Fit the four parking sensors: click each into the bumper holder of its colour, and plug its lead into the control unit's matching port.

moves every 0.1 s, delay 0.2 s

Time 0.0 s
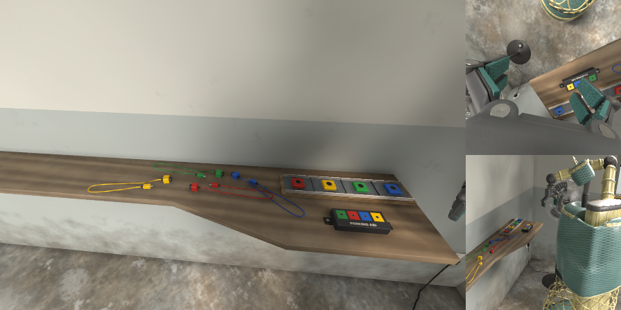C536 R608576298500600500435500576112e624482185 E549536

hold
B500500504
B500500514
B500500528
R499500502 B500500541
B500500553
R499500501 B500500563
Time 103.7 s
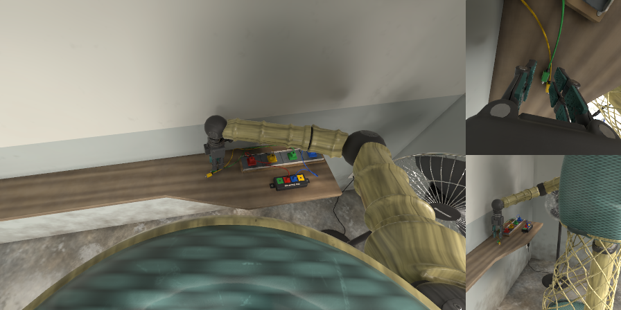C554 R481700381493600498528500404035e598627346 E501555

R500512499500500499500
R500509499
R500508499
R500506500
R499505500
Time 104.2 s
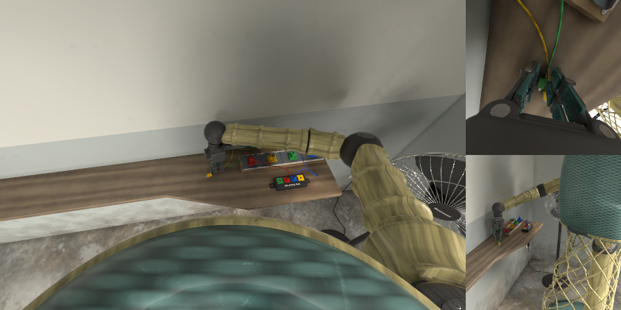C554 R481706380497600498529499404023e596629346 E501555

R499503500
hold
R500501500500500500477
hold
hold
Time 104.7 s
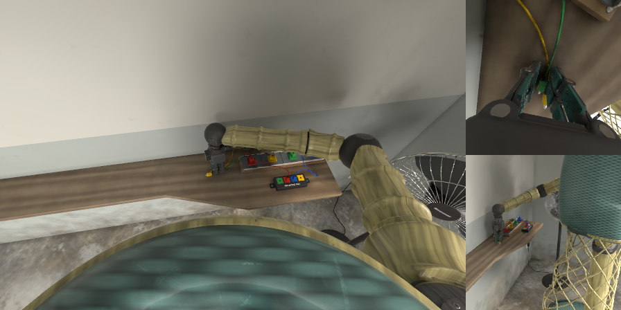C554 R481708380497600498529499404023e596630345 E501555

hold
hold
hold
R500494500
R500487500
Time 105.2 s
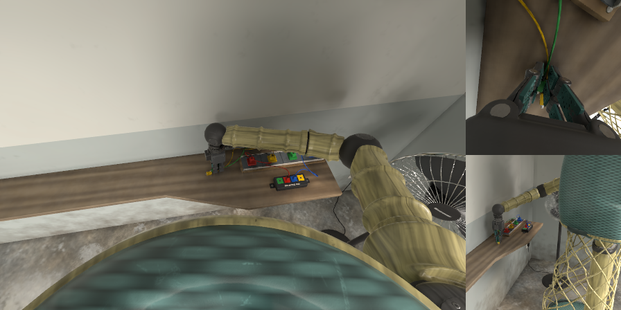C554 R482708380496600498529499404012e596630345 E501555

R499478500
R499474500e503491503
R500481500
hold
R500499500
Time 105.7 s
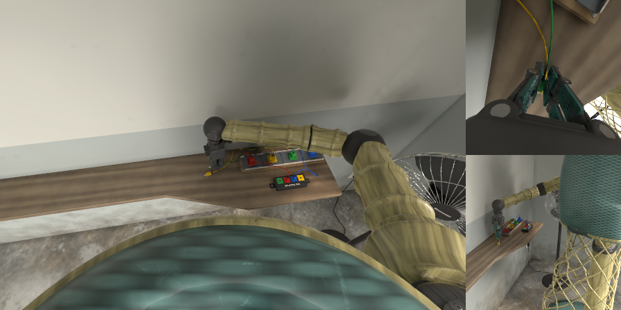C554 R481699380496600499529500404012e597627346 E501555

hold
hold
R500500500
hold
R503489500
R508473500500500499500
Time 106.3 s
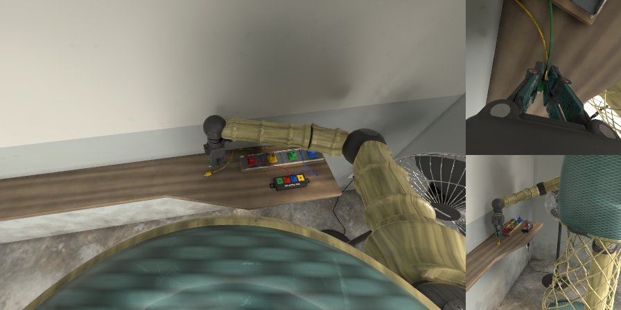C554 R481698380497600498529499404012e597626347 E501555

R516459499503496493500
R523455495506491485500e501464514
R526458493509485480500e496460516
R527465492511481478500e495460515
R528472492513479478500e497462512
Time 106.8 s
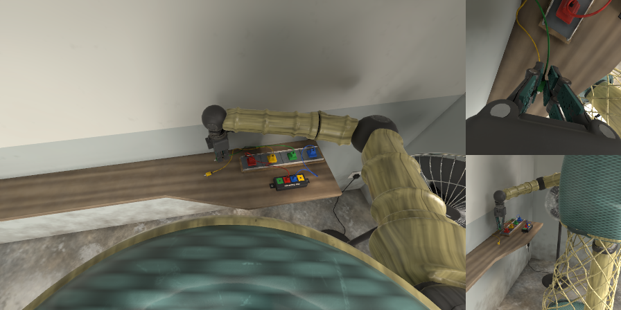C554 R489681379510599505537501407012e600616350 E501555

R531475491514478479500
R533479490516477480500
R535482490517477481500
R538486489518478483500
R540489489519478485500
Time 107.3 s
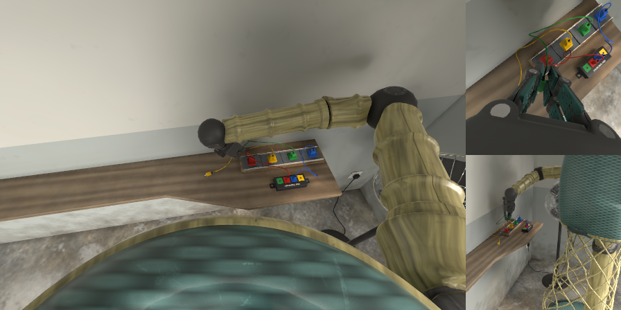C554 R506667374536584540572503431012e602595355 E501555

R542493488520478486500
R543497487521478488500
R542503486521479491500
R540509486521480493500
R537515487521481495500
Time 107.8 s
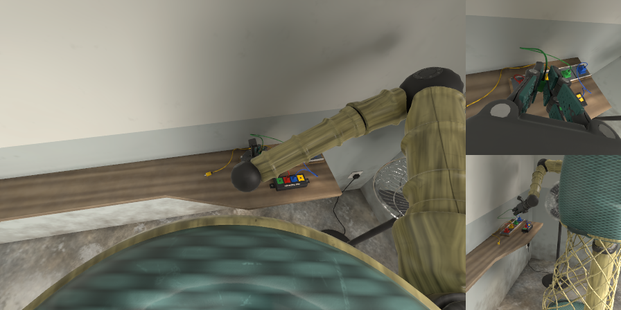C554 R528663368528553580594501467012e614580351 E501555

R533520488520482496500
R529529488518481498500
R526541487515480500500
R520546488510484500500e514533487
R511543490504491500500e523540479
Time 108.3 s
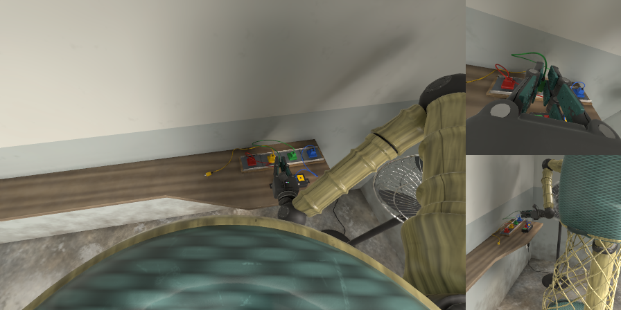C554 R546675361497518598600500503012e625580345 E501555

R503529494500496500500e522532478
R500512498e512515487
hold
R498500501500500500500
hold
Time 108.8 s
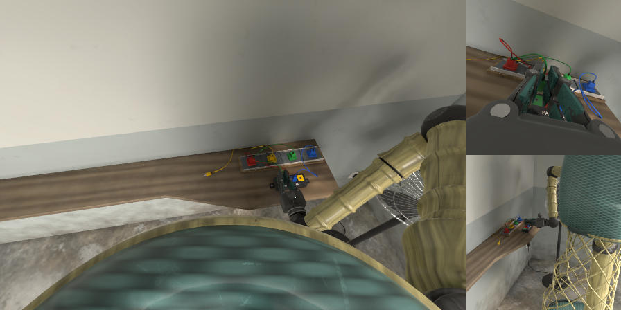C554 R550691357485513598599500515012e633595337 E501555

hold
R502508500
R503515500
R502514501
R501509503
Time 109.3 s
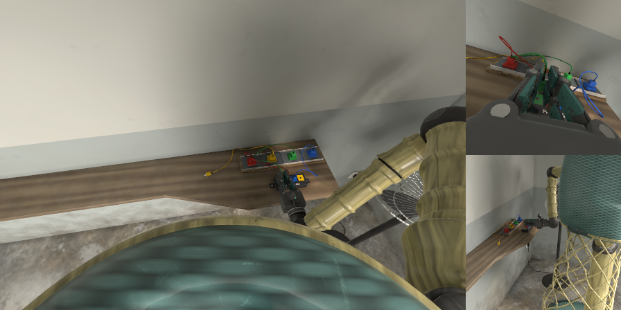C554 R551692357485512598599500515012e633596337 E501555

R500505504
R499504503
R499505501
R500505500
R500505500499500500500
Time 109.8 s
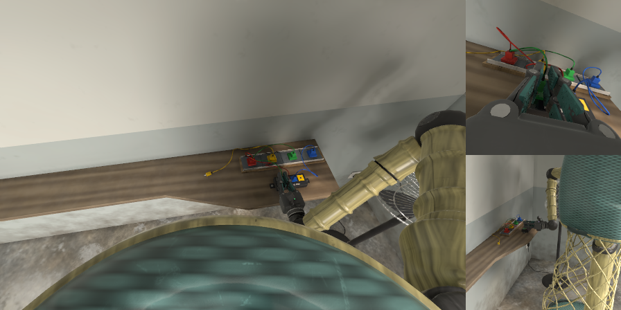C554 R551697358485512598599500515012e632599337 E501555

hold
hold
R500505500
R500508500
R500510501498500500500
R500511501
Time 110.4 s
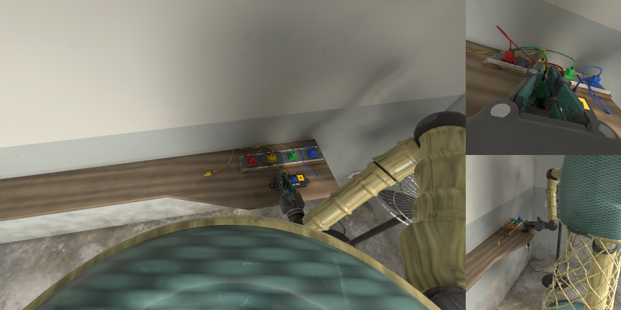C554 R551698358485512598599500515012e632600337 E501555

hold
hold
R500508501
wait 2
R500506501
R500504501
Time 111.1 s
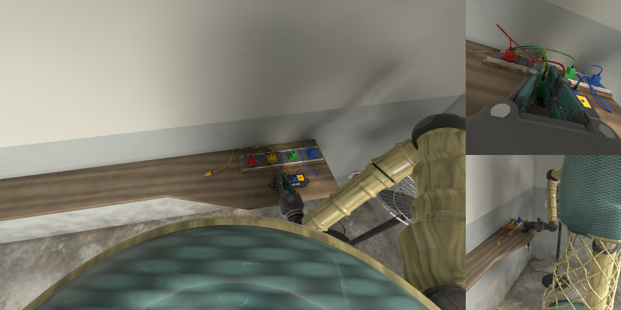C554 R552699359485511598599500515012e631602337 E501555

R500501501498499500500
R500498501
R500498501499500500500
hold
hold
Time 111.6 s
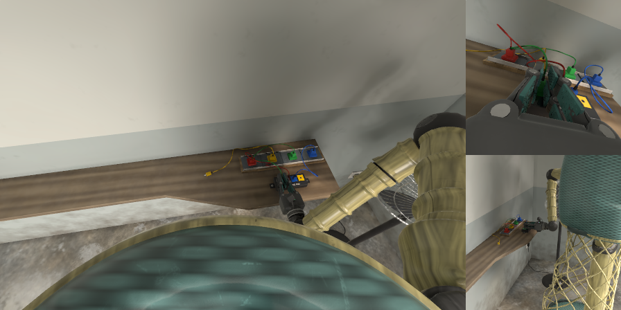C554 R551699358485512598599500515012e632601337 E501555

R500499501
R500500501500500500510
R500501501500500500508
hold
hold
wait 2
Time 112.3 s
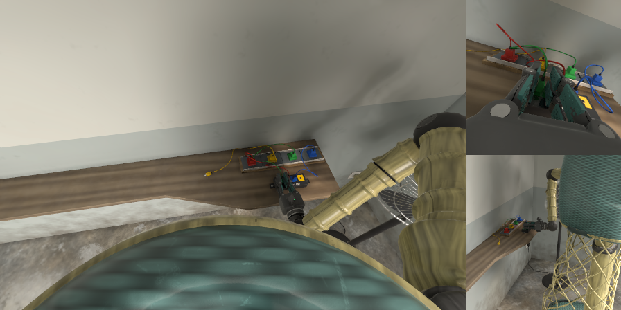C554 R552699358485512598599500515020e632601337 E501555

hold
R501496493
R503491488e502496499
R502480491500500499500
R500468498500501499500
R497454505499506500500
R492445510498511500515
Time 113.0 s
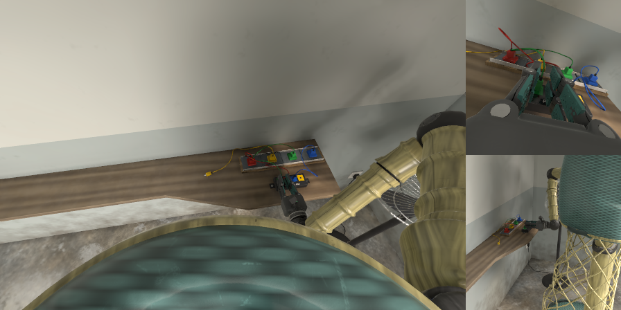C554 R552697355485512598599500515020e633598336 E501555

R484443515495515500500e498475505
R478449519492517500500
R472461522486516500500
R468473522481514502500
R465484520477513505500
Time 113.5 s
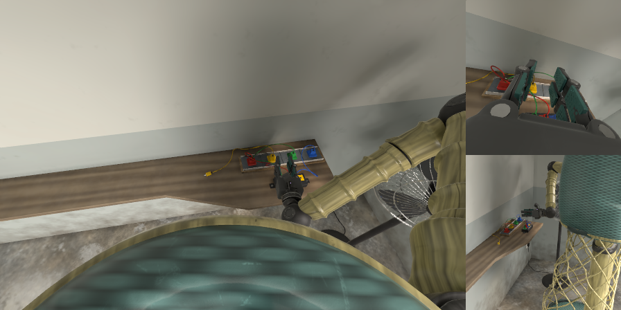C554 R547668361505520598600500495035e635584337 E501555

R462491518476512508500
R457499517475512511500
R455506515476513512500
R454512512477515514500
R454516510479516516500
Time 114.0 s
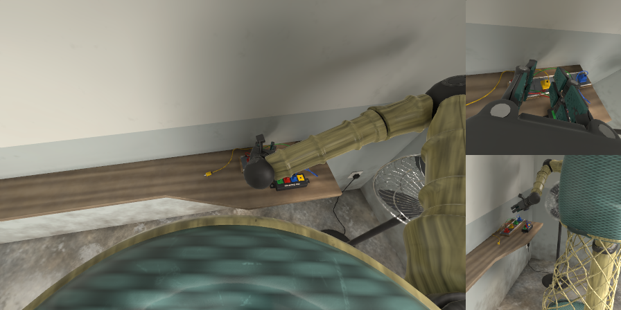C554 R527660373523559577595503470035e625581345 E501555

R457521507481518516500
R460524505482519515500
R461527503482520515500
R462528501483521515500
R464531499483521515500
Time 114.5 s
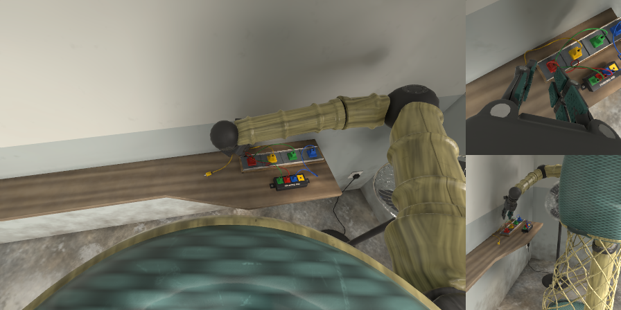C554 R506668377522587545581510442035e609594352 E501555

R465533497484520515500
R465540495484517515500
R466544494485512515500
R476541495491506510500
R487533496497502505500
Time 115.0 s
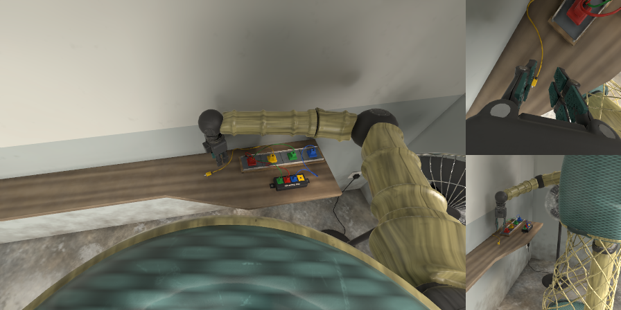C554 R483686377504600505547503412035e598614352 E501555

R495519498e497514495
R499508498
hold
hold
R499510500500501500489
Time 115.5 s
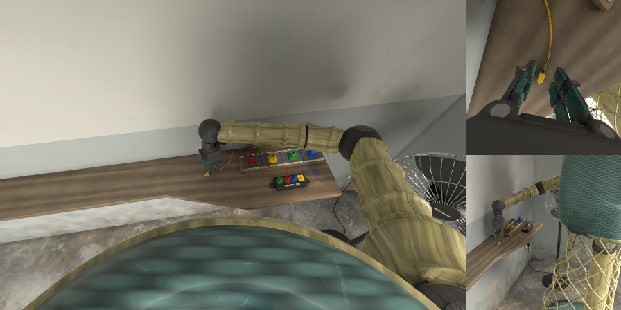C554 R476700376494600497542500409035e594625349 E501555

R498519499
R499521499500501500500
R500515500
R500509500
R500506500
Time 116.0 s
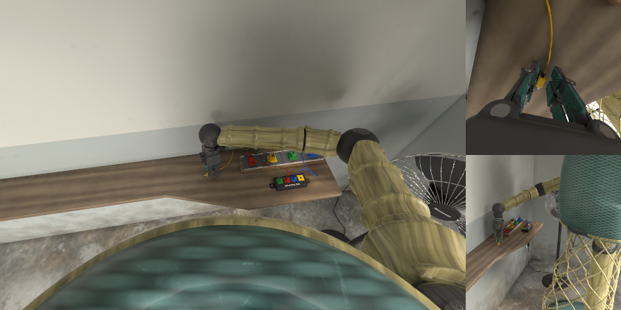C554 R476706375494600497541500409024e594627347 E501555

R500503500
R500502500500500500490
R500502500500500501476
hold
hold
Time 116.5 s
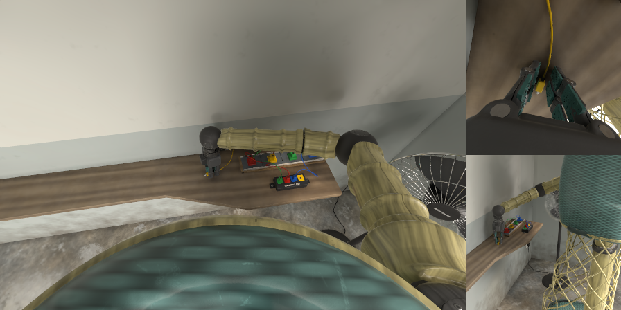C554 R476709375494600497541500409020e593628347 E501555

hold
hold
R502485501500500500500
R506467503501500498500
R515450504505499493500e509471510
R524444502509498488500e508463512
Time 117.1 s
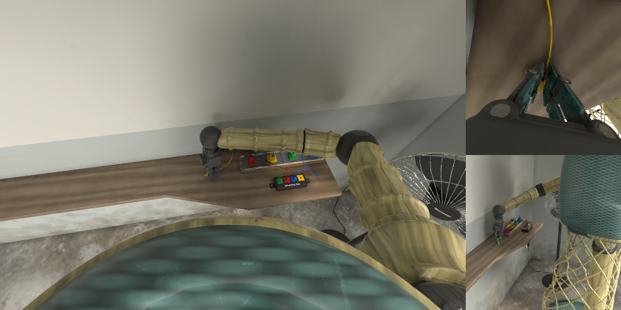C554 R476708375493600497541500409012e594628347 E501555

R531446501514494483500e506456514
R535454500517489479500
R539460499518485478500
R542465499518483478500
R545469498518482479500
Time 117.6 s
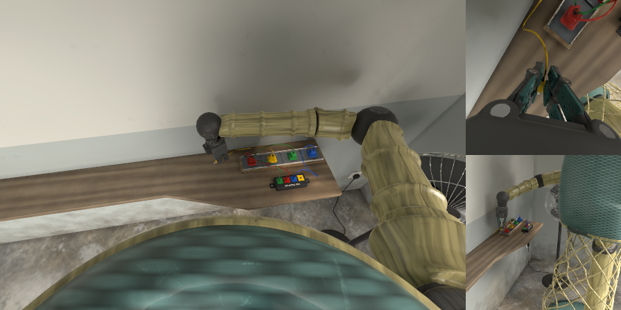C554 R487682377512598514547507412012e598608354 E501555

R548472496518481479500
R552476495518481480500
R555479493519482480500
R559483491520482481500
R560487490521483483500
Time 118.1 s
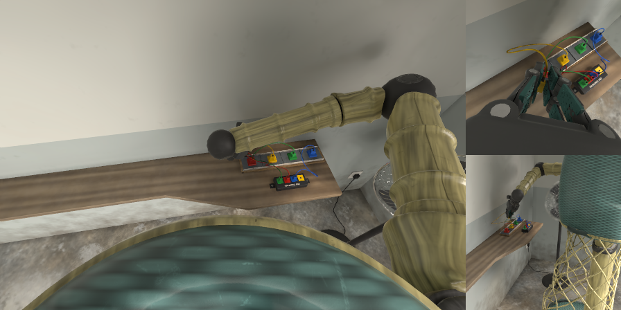C554 R513664375535575556579509439012e608584354 E501555

R560493489522483486500
R558499488521484488500
R554506488520484491500
R550512488520484494500
R546521487518483497500
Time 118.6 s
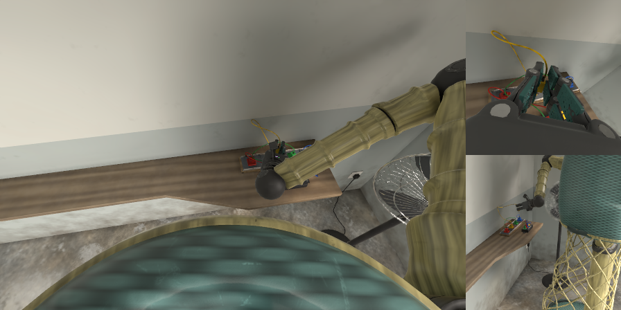C554 R545659370527537589596502471012e626570344 E501555

R544530486516480498500e521507483
R537543486510480499500
R527553488503483500500e540533463
R516550492499489500500e534538466
R510539493
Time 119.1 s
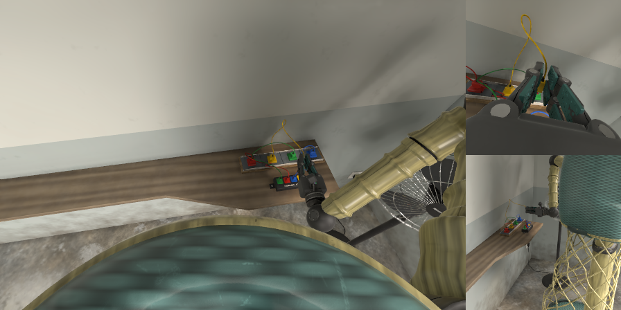C554 R569673362495506600600500505012e639573335 E501555

R501522499499498500500
hold
R496499500
hold
hold
